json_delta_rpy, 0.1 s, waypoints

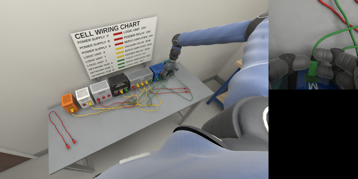R 672 -643 47, -6 11 -99, -5 99 12, 6, tips 0 -16 158, 15 9 160, -15 15 160. Base. Head -26 52. Camera 122 -43 829, 56 -27 -79, -44 -90 0

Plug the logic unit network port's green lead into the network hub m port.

{"arm": {"position": {"x": 8.8, "y": 0.9, "z": -1.7}, "rotation": {"roll": 1.3, "pitch": -2.6, "yaw": -0.4}, "grip": 0.00, "thumb": {"thumb_x": 0.0, "thumb_y": 19.2, "thumb_z": -12.0}, "index": {"index_x": 0.0, "index_y": -16.0, "index_z": -9.0}, "middle": {"middle_x": 0.0, "middle_y": -15.9, "middle_z": -9.0}}, "head": {"pan": -0.8, "tilt": 0.1}}
